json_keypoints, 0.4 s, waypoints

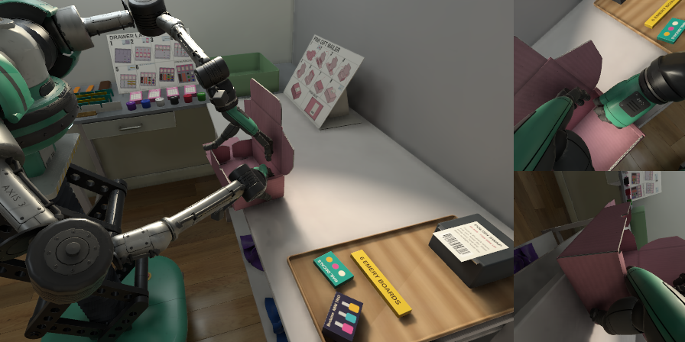R 547 -121 804, 58 12 -81, -15 99 4, 6, tips 16 46 124, 21 66 125, 4 66 125, -13 67 121, -28 66 110. L 478 -74 919, -31 -5 -95, -94 12 31, 96, tips 15 37 107, 21 -129 107, 4 -130 108, -13 -131 104, -30 -124 85. Base. Camera 364 -720 1346, 20 78 -59, 96 -27 -3
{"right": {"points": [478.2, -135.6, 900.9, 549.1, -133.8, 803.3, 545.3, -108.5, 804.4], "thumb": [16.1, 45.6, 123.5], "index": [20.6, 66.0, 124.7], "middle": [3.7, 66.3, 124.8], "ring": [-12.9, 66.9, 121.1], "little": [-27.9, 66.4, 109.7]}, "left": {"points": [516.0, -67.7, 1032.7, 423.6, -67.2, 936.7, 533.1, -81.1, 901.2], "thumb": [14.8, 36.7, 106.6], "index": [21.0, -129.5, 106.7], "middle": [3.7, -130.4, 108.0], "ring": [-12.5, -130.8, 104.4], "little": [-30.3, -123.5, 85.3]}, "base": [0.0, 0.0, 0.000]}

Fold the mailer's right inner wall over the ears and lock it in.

{"right": {"points": [474.1, -134.8, 870.8, 549.3, -132.2, 776.9, 546.3, -112.4, 777.1], "thumb": [16.2, 55.4, 119.7], "index": [20.4, 63.1, 124.0], "middle": [3.8, 64.9, 124.4], "ring": [-12.9, 66.5, 121.0], "little": [-27.0, 66.3, 109.6]}, "left": {"points": [535.2, -105.9, 1004.7, 441.0, -114.1, 910.8, 550.5, -118.4, 872.9], "thumb": [15.7, 36.0, 106.4], "index": [21.2, -129.4, 106.9], "middle": [3.7, -129.8, 108.1], "ring": [-12.4, -131.3, 104.8], "little": [-30.8, -125.5, 82.5]}, "base": [0.7, 0.0, 0.000]}
